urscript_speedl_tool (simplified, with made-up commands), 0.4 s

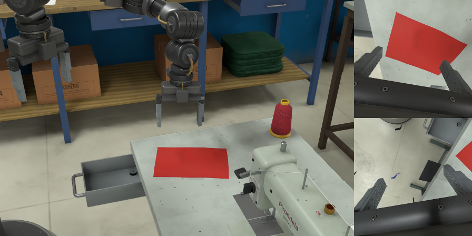R -298 433 851, 0 100 0, 64 0 77, 110. L 5 665 1067, -3 99 -15, 99 5 12, 110. Camera 885, 0 52 85, 100 0 0

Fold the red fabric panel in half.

right: speedl(in_tool([0.000, 0.000, 0.000, 0.00, 0.00, 0.00]), a=5)
right: rq_move(0)
left: speedl(in_tool([-0.070, 0.069, 0.129, -0.06, 0.31, 0.34]), a=5)
left: rq_move(0)
